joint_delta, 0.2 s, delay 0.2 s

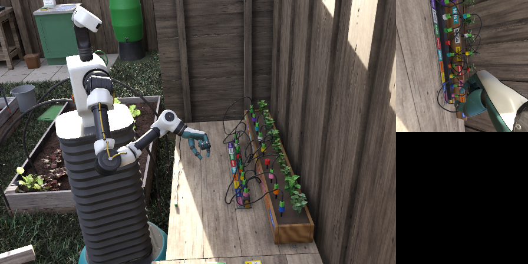R joints -16 45 131 -3 -76 8, 381 -437 166, 10 -65 -76, 99 13 3, 10, tips 15 29 124, 15 65 125, 7 43 74, -10 41 66, -22 39 59. Torso joints 420. Base. Camera -99 -1841 1066, 28 84 -47, 94 -34 -6

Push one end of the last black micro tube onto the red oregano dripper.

R502492506495494493501t500500500i499500500m500500500r500500500l501500500 B528472411
